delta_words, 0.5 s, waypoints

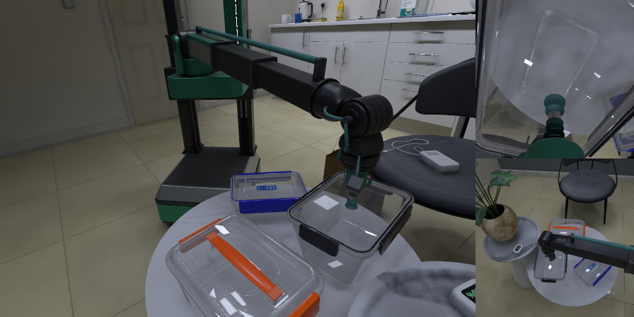R 214 352 459, 0 100 0, -98 0 19, 0. Camera 491, -3 44 90, 100 6 0

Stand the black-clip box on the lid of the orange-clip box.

R left 17 up 128 near 9 ccw 15
